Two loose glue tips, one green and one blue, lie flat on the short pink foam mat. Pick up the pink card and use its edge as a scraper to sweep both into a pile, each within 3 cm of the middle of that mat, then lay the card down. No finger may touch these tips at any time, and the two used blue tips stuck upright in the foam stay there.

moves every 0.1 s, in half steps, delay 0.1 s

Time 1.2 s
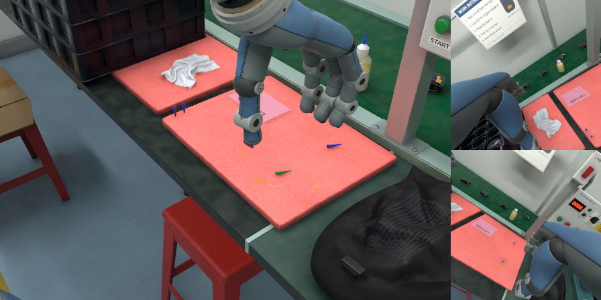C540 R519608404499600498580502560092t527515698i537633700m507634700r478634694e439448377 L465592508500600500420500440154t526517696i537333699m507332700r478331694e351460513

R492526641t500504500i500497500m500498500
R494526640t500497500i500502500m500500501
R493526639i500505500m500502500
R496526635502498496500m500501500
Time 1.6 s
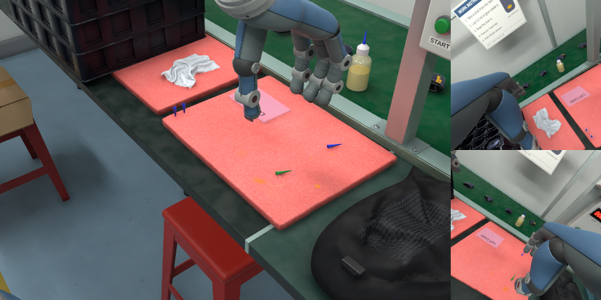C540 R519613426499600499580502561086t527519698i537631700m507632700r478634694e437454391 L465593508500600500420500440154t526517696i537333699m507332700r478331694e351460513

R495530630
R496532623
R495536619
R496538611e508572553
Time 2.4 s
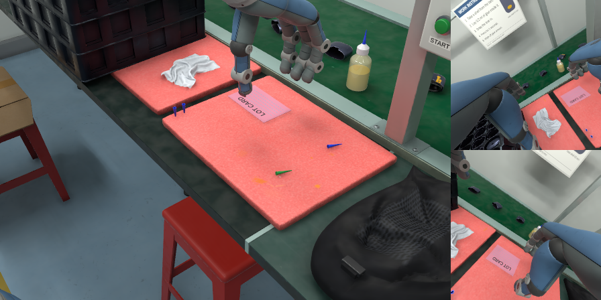C540 R518626463498600499579502562089t526517698i537632700m507633700r478634694e437470408 L465593508500600500420500440154t526517696i537333699m507332700r478331694e351460513

R498530559
R498524543
R499512526
hold
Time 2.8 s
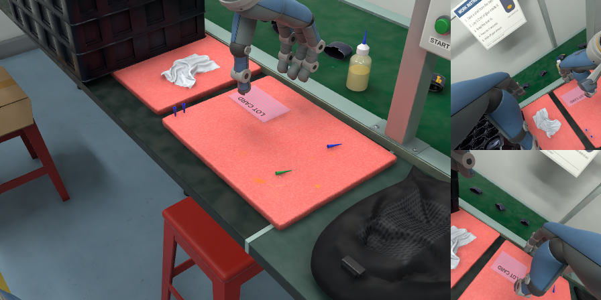C540 R518632473499600499579502562089t526517698i537632700m507633700r478634694e437479413 L465593508500600500420500440154t526517696i537333699m507332700r478331694e351460513

hold
hold
hold
R496510500t500506500i500495500m500495500r500495500
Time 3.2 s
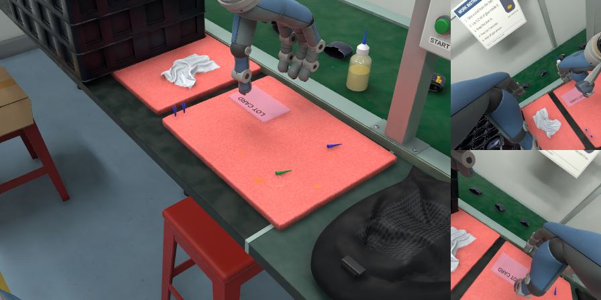C540 R518632473499600500579500562089t526517698i537632700m507633700r478634694e436479414 L465593508500600500420500440154t526517696i537333699m507332700r478331694e351460513

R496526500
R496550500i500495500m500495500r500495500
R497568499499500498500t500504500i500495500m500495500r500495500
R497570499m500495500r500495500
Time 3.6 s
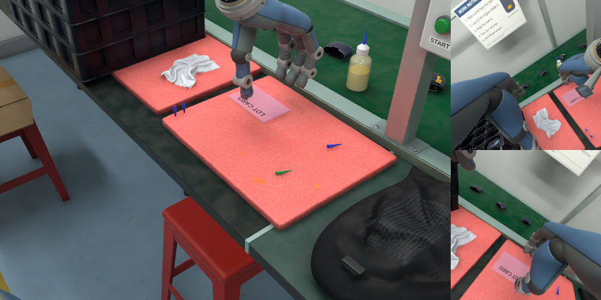C540 R518638473499600500579501562077t527523698i537626700m507627700r478627694e437485417 L465593508500600500420500440154t526517696i537333699m507332700r478331694e351460513

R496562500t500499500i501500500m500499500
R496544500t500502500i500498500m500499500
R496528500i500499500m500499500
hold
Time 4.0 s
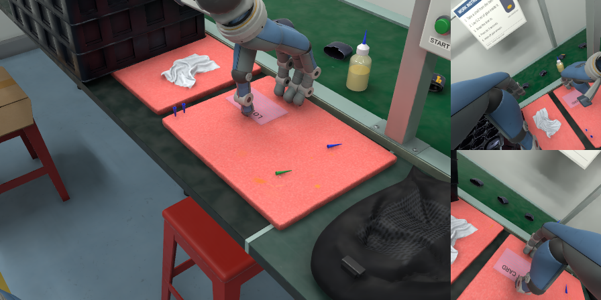C540 R518647474499600500578501562073t527525698i537624700m507624700r478624694e436492420 L465593508500600500420500440154t526517696i537333699m507332700r478331694e351460513

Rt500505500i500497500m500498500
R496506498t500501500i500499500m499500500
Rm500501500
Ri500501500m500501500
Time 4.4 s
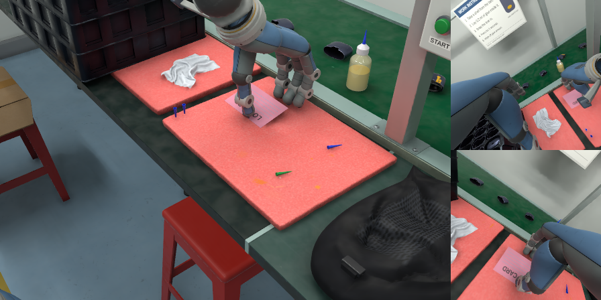C540 R519647474500600500579500562071t527526698i537622700m507623700r478624694e436493421 L465593508500600500420500440154t526517696i537333699m507332700r478331694e351460513

hold
Rt500501500
R494496497
R494486497
R490470492
R487456487
R484458481
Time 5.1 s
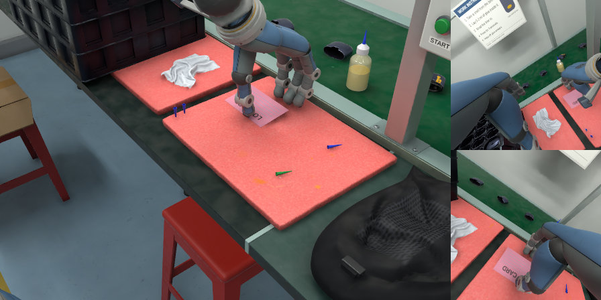C540 R519646473500600500579500562070t527527698i537623700m507623700r478624694e435492421 L465593508500600500420500440154t526517696i537333699m507332700r478331694e351460513

R482470481
R484488484
hold
hold
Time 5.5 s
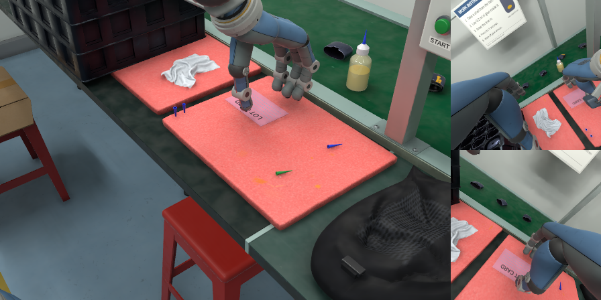C540 R517641470501600500579499562070t527527698i537623700m507623700r478624694e432487422 L465592508500600500420500440154t526517696i537333699m507332700r478331694e351460513

hold
hold
hold
hold
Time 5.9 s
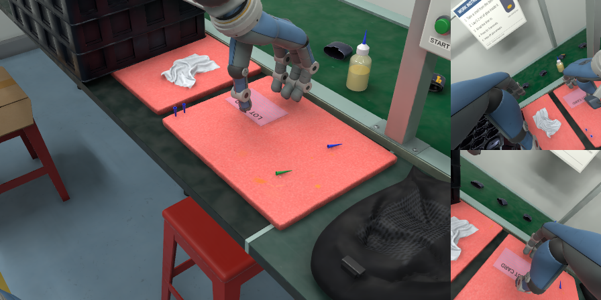C540 R517641470500600500579500562070t527527698i537623700m507623700r478624694e433486421 L465593508500600500420500440154t526517696i537333699m507332700r478331694e351460513

hold
R493496500
R490494499
hold
hold
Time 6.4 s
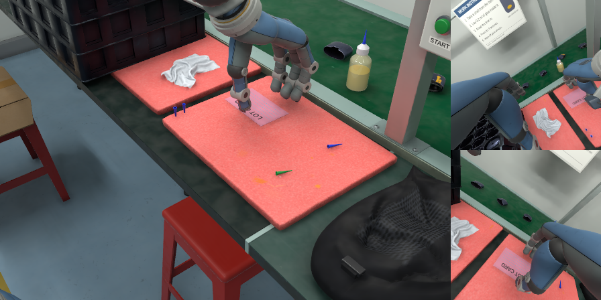C540 R516641470500600500579500562070t527527698i537623700m507623700r478624694e432486421 L465593508500600500420500440154t526517696i537333699m507332700r478331694e351460513

hold
hold
R498510501
R501520502e525536492
R499532503e526546494
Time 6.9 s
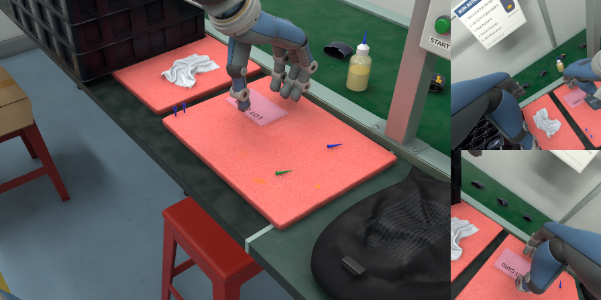C540 R516641470500600500579500562070t527527698i537623700m507623700r478624694e432486421 L465593508500600500420500440154t526517696i537333699m507332700r478331694e351460513

R498534501500498500500e521548500
R497530502e516544500
R496522500e513536499
R496512500e512528497
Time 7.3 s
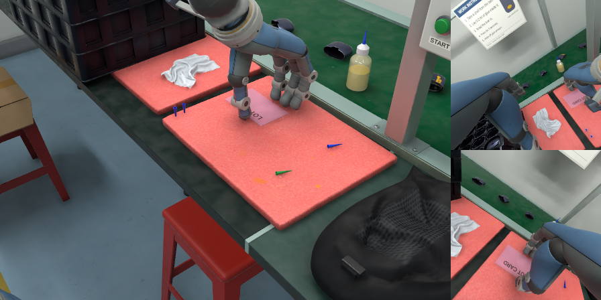C540 R517647470500600500578501562070t527527698i537623700m507623700r478624694e434491422 L465593508500600500420500440154t526517696i537333699m507332700r478331694e351460513

Re513522495
hold
hold
hold
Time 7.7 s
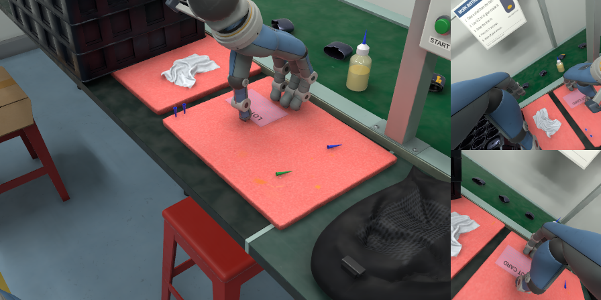C540 R517647470500600500578500563070t527527698i537623700m507623700r478624694e434492423 L465593508500600500420500440154t526517696i537333699m507332700r478331694e351460513

hold
Rt500504500i500496500m500496500r500496500
Rt500512500i500488500m500488500r500488500
Rm500488500r500488500
Rt500512500i500488500m500490500r500490500
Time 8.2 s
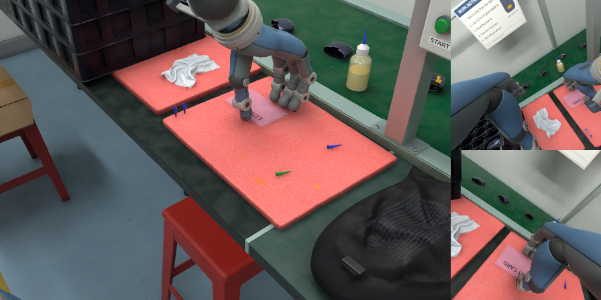C540 R517647471500600500578500563059t526532698i537617700m507615700r478616694e434492423 L465593508500600500420500440154t526517696i537333698m507332700r478331694e351460513

Rt500504500i500494500
Rt500504500i500494500
Rt500502499i500498499m500499499r500496500
Rt500506498i500497499m500499499
hold
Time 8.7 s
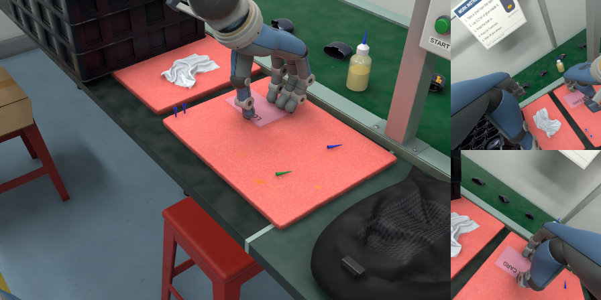C540 R517647471500600500578500562049t526535699i537611700m507609700r478608694e434492422 L465593508500600500420500440154t526517696i537333699m507332700r478331694e351460513

hold
hold
R494494497
R496482493
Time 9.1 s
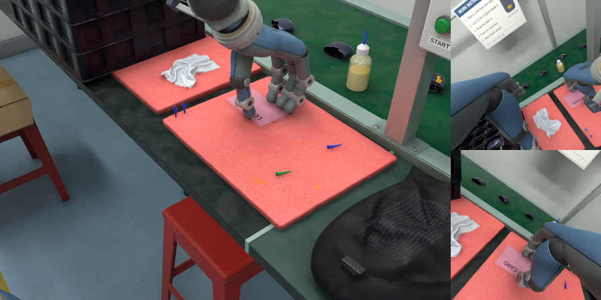C540 R517647471500600500578500562048t526537697i537611700m507611700r478606694e434492423 L465593508500600500420500440154t526517696i537333699m507332700r478331694e351460513

R512464477494500497500
R531448458486498492500
R556446433479498487500
R570456415473496481500
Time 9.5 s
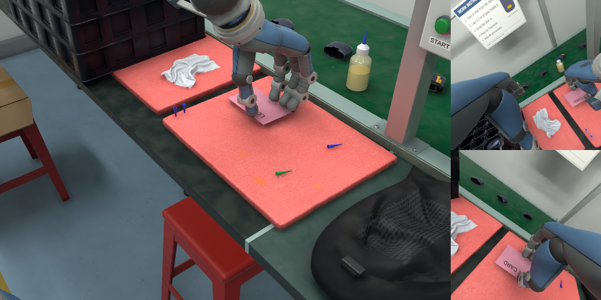C540 R519644468502600498578500562047t526537697i537610699m507611700r478606694e433489422 L465593508500600500420500440154t526517696i537333699m507332700r478331694e351460513

R584466402469496479500
R586472398468494477500
R588472397467494475500
R590472396466494474500e492548526
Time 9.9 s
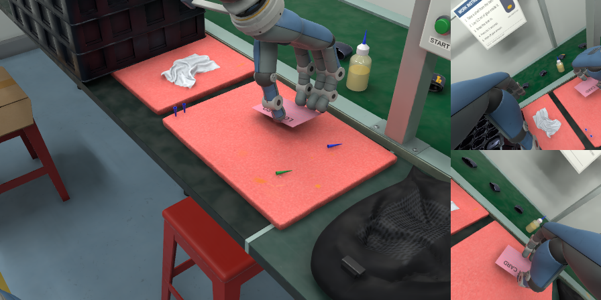C540 R532638453512598483577502564047t526537697i537610699m507611700r478606694e433487421 L465593508500600500420500440154t526517696i537333699m507332700r478331694e351460513

R590472396468494473500e485562534
R589474399467494471500e485574537
R582484403468494473500e486592539
R576494412470496473500e485602537
